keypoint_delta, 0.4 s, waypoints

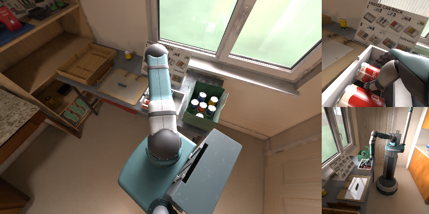R -67 883 663, -38 90 23, 40 -6 91, 64, tips 15 7 124, 21 85 125, 4 85 126. Base. Head -52 58. Camera 1742, 0 85 53, 100 0 0

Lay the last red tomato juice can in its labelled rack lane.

R503437498504500505501500497t500499500i500502500m500502500 B500500500
